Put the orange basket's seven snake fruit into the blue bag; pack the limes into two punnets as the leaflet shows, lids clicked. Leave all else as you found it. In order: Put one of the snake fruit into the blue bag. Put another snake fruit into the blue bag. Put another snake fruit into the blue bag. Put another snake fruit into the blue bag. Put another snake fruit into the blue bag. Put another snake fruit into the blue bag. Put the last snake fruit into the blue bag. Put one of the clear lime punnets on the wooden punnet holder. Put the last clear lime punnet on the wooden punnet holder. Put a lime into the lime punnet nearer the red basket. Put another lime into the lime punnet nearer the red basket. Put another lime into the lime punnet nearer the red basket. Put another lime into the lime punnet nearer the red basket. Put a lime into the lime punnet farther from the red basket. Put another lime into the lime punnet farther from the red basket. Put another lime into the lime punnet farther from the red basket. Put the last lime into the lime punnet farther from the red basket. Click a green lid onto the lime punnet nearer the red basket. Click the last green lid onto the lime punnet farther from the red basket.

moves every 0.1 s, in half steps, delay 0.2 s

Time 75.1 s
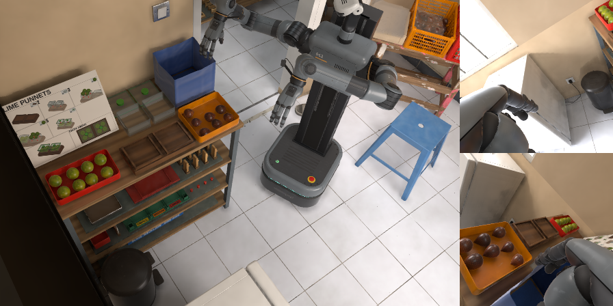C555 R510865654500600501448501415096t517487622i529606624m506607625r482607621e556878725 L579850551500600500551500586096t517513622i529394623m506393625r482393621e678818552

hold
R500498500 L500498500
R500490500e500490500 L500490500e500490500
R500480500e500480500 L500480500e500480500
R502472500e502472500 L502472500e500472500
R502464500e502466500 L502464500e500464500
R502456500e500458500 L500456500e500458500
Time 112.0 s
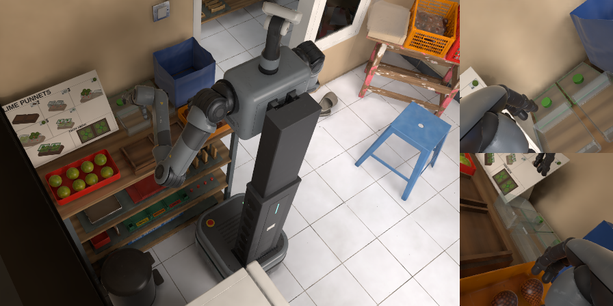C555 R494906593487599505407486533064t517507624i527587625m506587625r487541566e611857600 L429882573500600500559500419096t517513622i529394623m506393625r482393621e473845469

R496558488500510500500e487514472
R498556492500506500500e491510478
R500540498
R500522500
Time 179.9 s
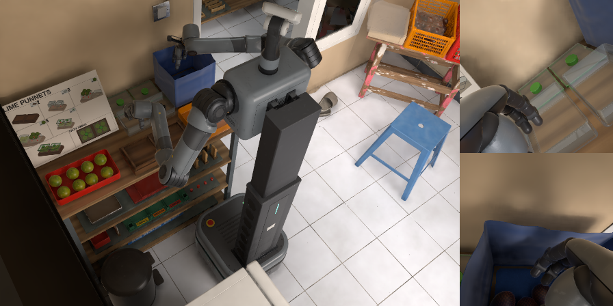C555 R468880648483593466482531594056t517510624i527583625m506583625r487540567e574828632 L425905573500600499558499419051t517491623i526424625m506423625r487460567e476849473

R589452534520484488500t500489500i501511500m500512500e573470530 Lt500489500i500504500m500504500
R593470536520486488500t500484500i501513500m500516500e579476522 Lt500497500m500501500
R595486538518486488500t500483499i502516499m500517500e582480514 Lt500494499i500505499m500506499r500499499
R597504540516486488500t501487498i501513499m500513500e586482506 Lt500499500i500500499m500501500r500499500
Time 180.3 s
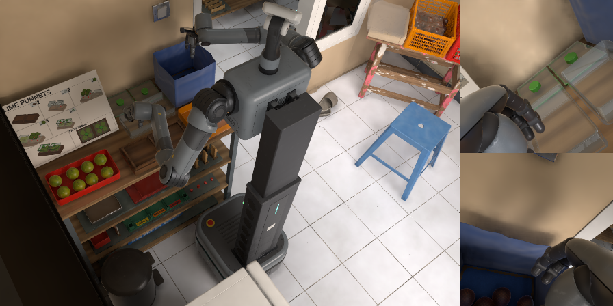C555 R487868655493598480474518595071t516503624i528591625m506591625r487540567e590822638 L425905573500600499558500419030t517478624i525432625m506432625r487460567e477850473

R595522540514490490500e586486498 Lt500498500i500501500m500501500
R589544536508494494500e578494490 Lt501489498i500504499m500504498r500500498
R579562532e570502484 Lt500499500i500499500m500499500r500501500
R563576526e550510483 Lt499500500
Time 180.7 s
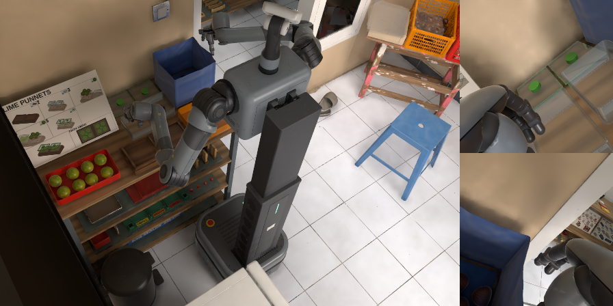C555 R508870664502600491467509594096t517488622i529605624m506606625r487540567e609820638 L425905573500600499558500419025t517476623i525434624m506434624r487459567e477849473

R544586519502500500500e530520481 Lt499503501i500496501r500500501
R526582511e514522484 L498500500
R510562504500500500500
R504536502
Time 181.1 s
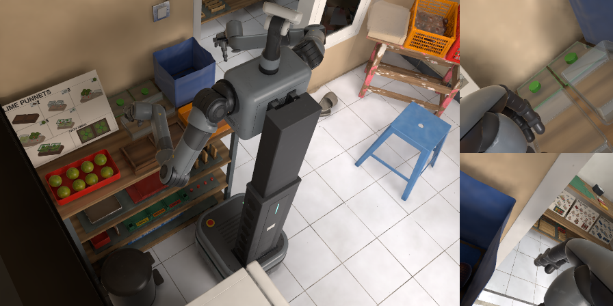C555 R520887670503600492467509594096t517487622i529604624m506607625r487540567e616823634 L425905573500600499558500419024t517474623i525433624m506433624r487460566e477849473

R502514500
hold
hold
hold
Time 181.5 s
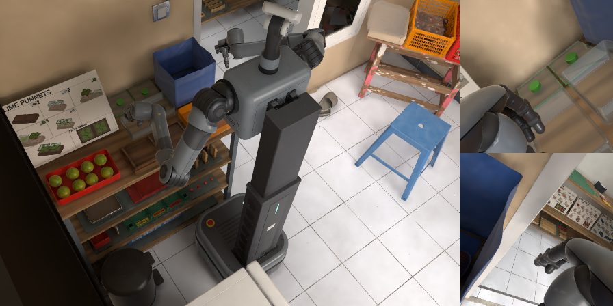C555 R521894670503600491467509594096t517487622i529604624m506607625r487540567e616825633 L425905573500600499558500419024t517473623i525433625m506433624r487460566e477849473

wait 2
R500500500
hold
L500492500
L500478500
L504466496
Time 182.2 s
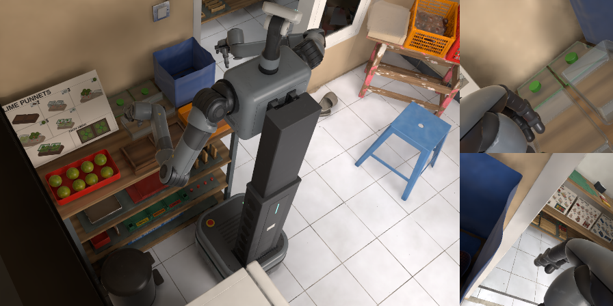C555 R521894670503600492467509594096t517487622i529604624m506607625r487540567e616825633 L425905573500600500558500419024t517473623i525433625m506433624r487460566e476849473

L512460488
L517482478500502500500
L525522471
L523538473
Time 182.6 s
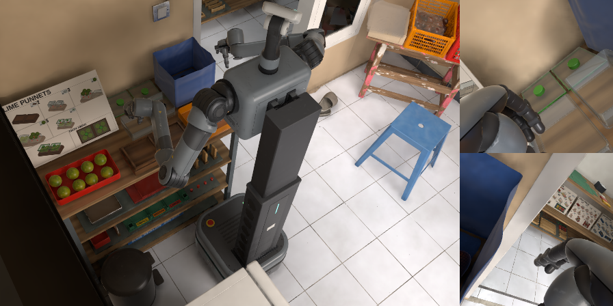C555 R521894670503600492467509594096t517487622i529604624m506607625r487540567e616825633 L427899571500600500558500418024t517473623i525433625m506433624r487460566e477847469

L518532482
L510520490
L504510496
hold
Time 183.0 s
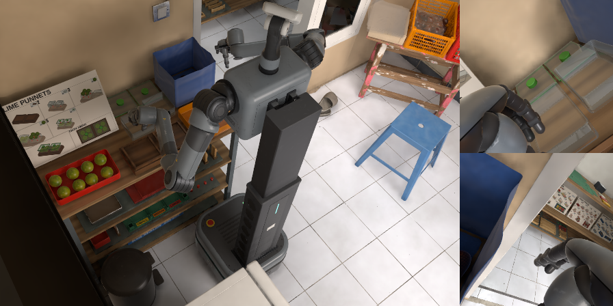C555 R521894670503600492467509594096t517487622i529604624m506607625r487540567e616825633 L431905566500600500558500418024t517473623i525433625m506433624r487460566e482847466

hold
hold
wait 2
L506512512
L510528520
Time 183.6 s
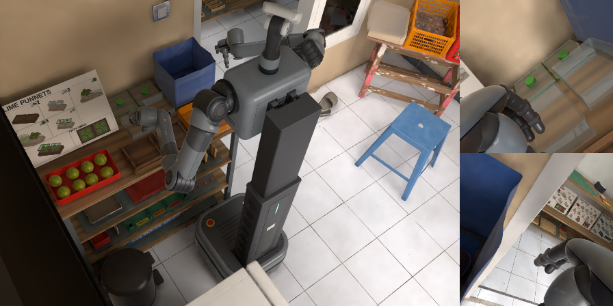C555 R521894670503600492467509594096t517487622i529604624m506607625r487540567e616825633 L431905566500600500558500418024t517473623i525433625m506433624r487460566e482847466

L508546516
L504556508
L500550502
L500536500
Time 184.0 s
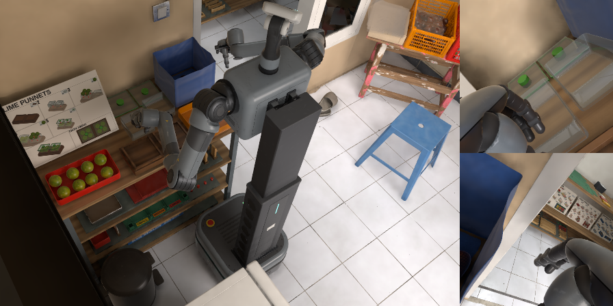C555 R521894670503600492467509594096t517487622i529604624m506607625r487540567e616825633 L433915569500600499558500418023t517473623i525433625m506433624r487460566e484851470

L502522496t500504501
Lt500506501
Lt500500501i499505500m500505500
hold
